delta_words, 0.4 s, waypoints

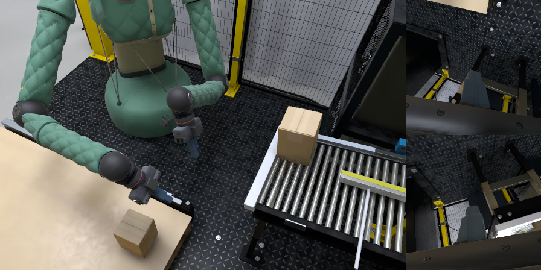R -106 874 446, 69 71 -14, 32 -13 94, 0. L -23 868 622, 24 86 -46, 53 28 80, 0. Camera 1377, 1 77 63, 100 -1 0

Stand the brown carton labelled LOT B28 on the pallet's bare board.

R right 81 up 50 away 39 tipnear 1 cw 1 tipright 1 L right 84 up 48 away 36 tipnear 1 cw 1 tipright 2
